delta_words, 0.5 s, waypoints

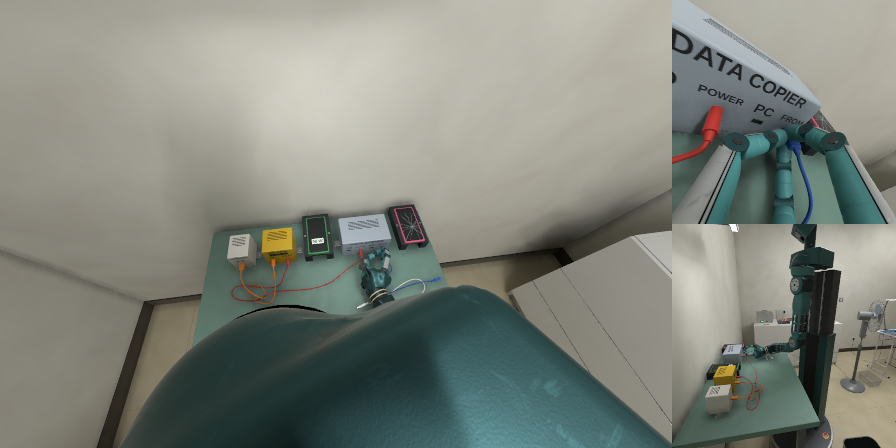R 164 739 359, 27 12 95, 96 -9 -26, 3, tips 0 -5 149, 10 6 152, -11 6 151. Base. Head -38 57. Camera 783, 0 84 54, 100 0 0

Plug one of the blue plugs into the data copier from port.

R left 2 away 17 tipaway 0 open 26t500522485i466480471m532481473 B500500500
